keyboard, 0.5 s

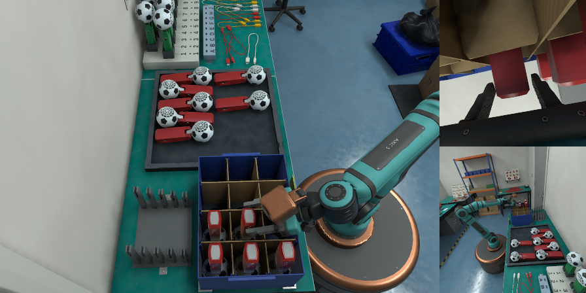R 77 801 307, -93 37 -4, 4 0 -100, 62. Base. Camera 1014, 0 83 55, 100 0 0

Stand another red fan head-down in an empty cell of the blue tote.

> a19 r46 w64 k12 q3 x8
